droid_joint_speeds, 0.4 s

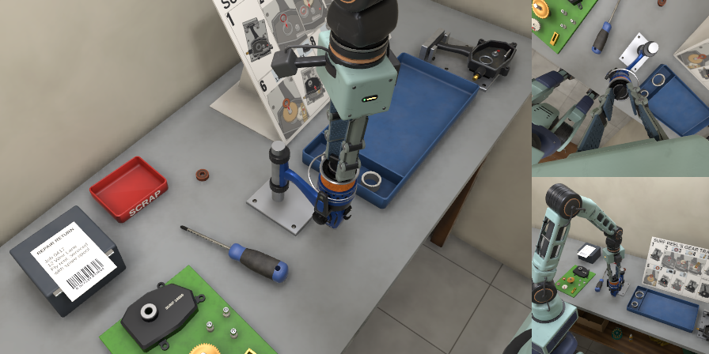R joints 36 19 20 124 -10 39 -69, 398 -123 197, 0 0 -100, 86 -51 0, 30. Torso joints 444. Base. Camera 138 285 746, 44 -44 -78, -72 -69 -2

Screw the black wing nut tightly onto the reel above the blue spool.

[-0.40, -0.03, -0.45, 0.00, 0.23, -0.01, 1.88, 1.00, 0.000, 0.000, 0.000, 0.000]
